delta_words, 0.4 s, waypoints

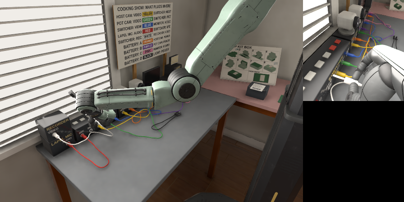R -250 537 741, -40 89 21, 63 10 77, 0, tips 22 44 128, 24 70 131, 8 54 76, -14 52 67. Base. Camera 635, 0 48 88, 100 -1 0

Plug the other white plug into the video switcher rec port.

R down 61 tipaway 0t503521488i505479486m500500500r500500500 B500500500
